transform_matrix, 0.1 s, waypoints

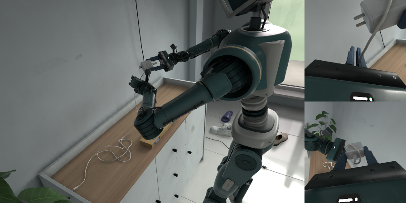R 526 -22 392, 52 85 -1, 71 -43 55, 50. L 597 38 327, 84 -54 1, -44 -70 -57, 7. Base. Camera -104 895 809, 49 -71 -50, -84 -53 -8
right matrix: -0.465 0.715 0.523 0.526 0.292 -0.434 0.852 -0.022 0.836 0.549 -0.007 0.392; gripper: 0.050
left matrix: -0.316 -0.441 0.840 0.597 -0.471 -0.696 -0.542 0.038 0.824 -0.567 0.012 0.327; gripper: 0.007
base: 0.000 0.000 0.000

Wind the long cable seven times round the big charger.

right matrix: -0.073 0.825 0.560 0.526 0.073 -0.556 0.828 -0.023 0.995 0.101 -0.020 0.393; gripper: 0.041
left matrix: -0.165 -0.514 0.842 0.569 -0.234 -0.809 -0.540 0.023 0.958 -0.286 0.013 0.292; gripper: 0.008
base: 0.000 0.000 0.001
